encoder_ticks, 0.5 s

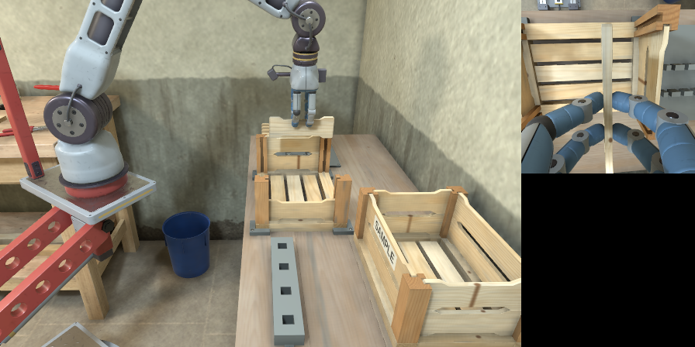R joints 54 25 95 5 60 -91, 640 -441 211, 6 5 -100, 83 56 8, 3, tips 18 -10 146, 18 9 146, -18 9 146, -18 -10 146. Torso joints 377. Base. Camera -168 -869 522, 73 51 -46, 57 -82 -1
2661,2333,3132,2106,2730,1017,3,18,-10,146,18,9,146,-18,9,146,-18,-10,146,377,0,0,2048

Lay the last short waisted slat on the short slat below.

2798,2334,3131,2087,2737,891,0,18,0,142,18,-5,139,-18,-7,139,-18,5,140,377,0,0,2048
